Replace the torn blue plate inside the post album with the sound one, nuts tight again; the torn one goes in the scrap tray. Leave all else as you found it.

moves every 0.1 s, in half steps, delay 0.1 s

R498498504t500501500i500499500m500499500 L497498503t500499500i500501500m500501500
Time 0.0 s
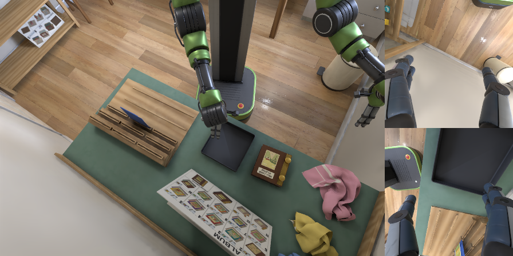C569 R505725339500600500484500401126t500425646i512574647m488574647e484642402 L655725347500600500516500599126t500575645i512426647m488426647e607653403

R498502507500508497500t500509500i500491500m500491500 L491504502497498500500t500491500i500509500m500509500
R502506511500518494500t500512500i500488500m500488500 L481516503493494498500t500488500i500512500m500512500
R505514517501532489500t500511500i500489500m500489500 L459534505486486496500t500489500i500511500m500511500
R507518523502544485500t500510499i500490499m500490499 L436552507479478495500t500489500i500511500m500511500
R508520530502554479500t500511500i500489500m500489500 L409564509475470493500t500489500i500511500m500511500
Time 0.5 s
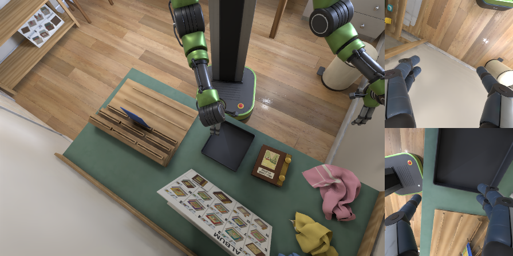C569 R506727341505600500469502405103t500439646i512559647m488559647e481646406 L649730347502600494510506599104t500561646i512440647m488440647e603657407

R508518533504560478500t500511500i500489500m500489500 L387570513471462491500t500489500i500511500m500511500
R507516534504562475500t500512500i500488500m500488500 L373566518472456493500t500489500i500511500m500511500
R508514536506562473500t500511500i500489500m500489500 L366556524475452493500t500489500i500511500m500511500
R507512534504558475500t500511500i500489500m500489500 L364544528478452496500t500489500i500511500m500511500
R505510533504550478500t500511500i500488500m500488500 L367532534483452499500t500489500i500511500m500511500
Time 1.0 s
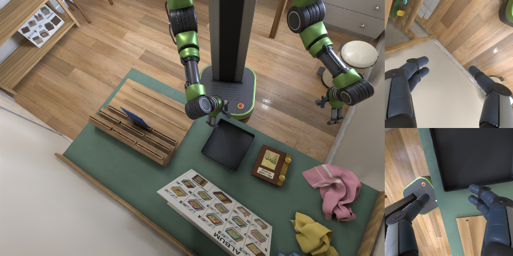C569 R508730347521598498433513427069t500456646i512543647m488543647e474658419 L625743351512597478481524595070t500544646i512457647m488457647e588668425

R504506529504542480500t500512500i500488500m500488500 L382520534487458501500t500489500i500512500m500512500
R504504526502534482500t500512500i500488500m500488500 L405510532493464501500t500496500i500503500m500503500
R504504526502532485500t500512500i500488500m500488500 L431504525494474503500t500493498i500506499m500506499
R504506529501534483500t500513500i500487500m500487500 L454500517497482503500t500496500i500504500m500504500
R505506536502542479500t500513500i500487500m500487500 L457498515498484504500t500494499i500505499m500505499
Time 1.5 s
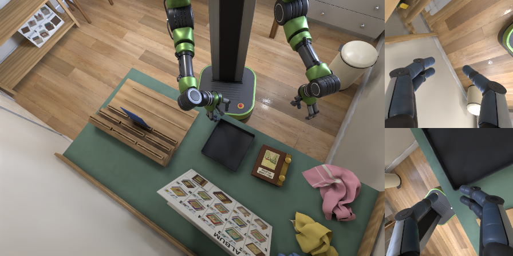C569 R510732352532595493418523448034t500474646i512525647m488525647e471664432 L606746356518595475459530586048t500533645i512467646m488467646e581671437

R506506543504548475500t500504499i500497499m500497499 L447496521498480504500t500485497i500512498m500512498
R507504550504554472500t500511496i500491497m500491497 L421492531500472506500t500496500i500503500m500503500
R510504556506558471500t500503499i500497499m500497499 L396486543500464508500t500491498i500508499m500508499
R510502559504558469500t500511497i500491498m500491498 L378480550499458511500t500507502i500496501m500496501
R510500559504558469500t500515494i500488496m500488496 L371474554502456514500
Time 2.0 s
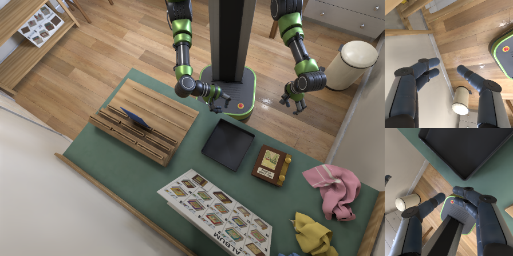C569 R512733362544588481411541482012t500486644i512515645m488515645e469671453 L589744363519596479440528575030t500523644i512476646m488476646e578672446

R507496558506558468500t500499501i500500501m500500501 L367468555505454517500
R507494558506558468500t500503499i500497499m500497499 L364466553507456520500
R506492557507558466500t500490505i500506503m500506503 L364464550509456522500
R503490557507558466500 L364464547513456523500
R497490556509558468500 L370466544514458525500
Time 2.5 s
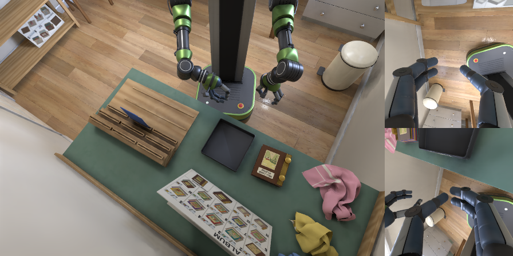C569 R514731373552578465423561519009t500487645i512512646m488512646e468672478 L562737374512599489417516553042t500530646i512471646m488471646e578672456

R491490556510558469500 L376470539516460523500
R489492550511552474500 L395476533513468520500
R488494543510542478500 L419482524512474516500
R490496531508528485500 L448488514
R495498518505516490500 L474494507504492507500
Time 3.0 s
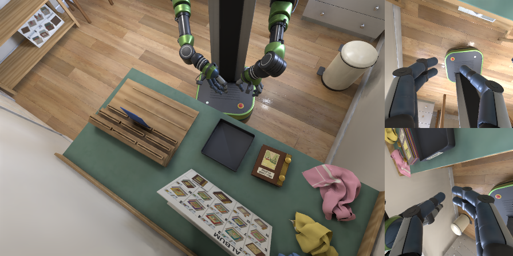C569 R512730382551571452446570547013t500484646i512514646m488514646e465669496 L541733381501600500406501534042t500530646i512471646m488471646e579672458

hold
hold
hold
hold
L499498501
hold
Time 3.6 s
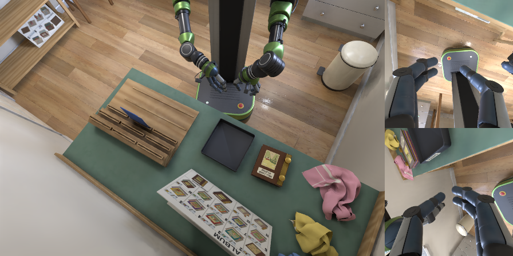C569 R512730383551571451449571549013t500484646i512514646m488514646e465668497 L540732381500600500406499533042t500530646i512471646m488471646e579672458

R500498503
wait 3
R500494503 L501494501
R500480503e499482501 L501480501e500482500
R500464503e500464500 L501464501e500464500
R500456503e500452500 L500456503e500452500
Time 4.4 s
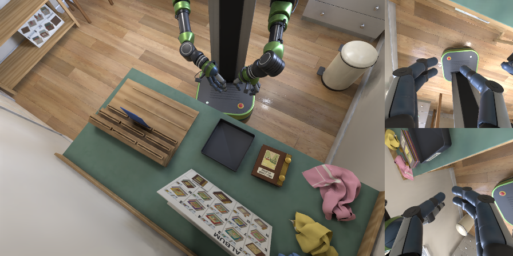C569 R512728383551571451449571549013t500484646i512514646m488514646e465666498 L540731381500600500406500533042t500530646i512471646m488471646e579670458

R500460503e499458499 L500460503e500456500
hold
hold
hold
hold
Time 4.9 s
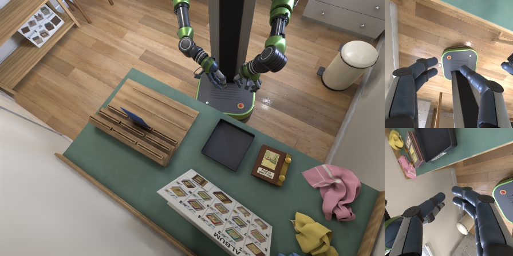C569 R512722383551571451449571549013t500484646i512514646m488514646e465661497 L540725381500600500406500533042t500530646i512471646m488471646e579665458

hold
hold
B503504499
B509511496
B515518493
B520525491
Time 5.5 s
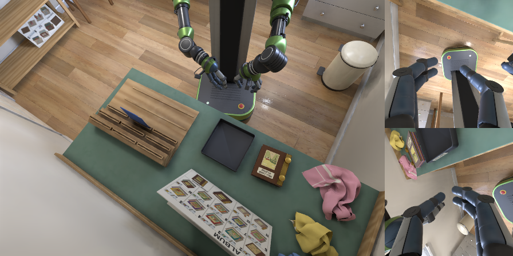C569 R513722381551570451450571549013t500484646i512514646m488514646e468661494 L541724379500600500406500534042t500530646i512471646m488471646e582665453

B526532489
B531537486
B535542484
B539546483
B541549482
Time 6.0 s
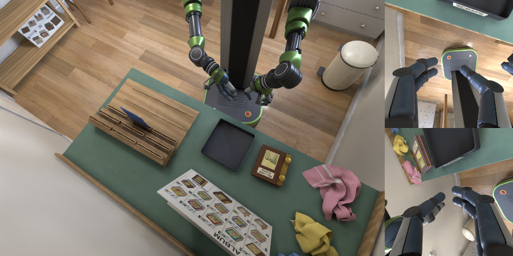C569 R525722362548571448452571552013t500484646i512514646m488514646e487661476 L553725358500600500408500538042t500530646i512471646m488471646e598665430

B543551481
B544552480
B544552480
B542551481
B540549482
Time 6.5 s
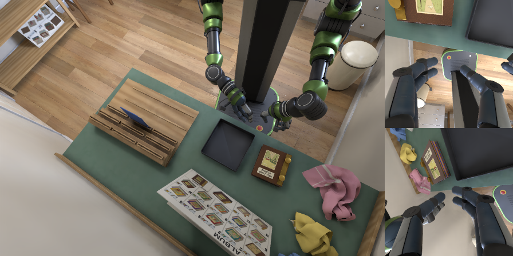C569 R540722333544571445456571556013t500484646i512514646m488514646e510661451 L568725327500600500411499545042t500530646i512471646m488471646e618665396

B538545483
B534541485
B530536487
B525530489
B519523491
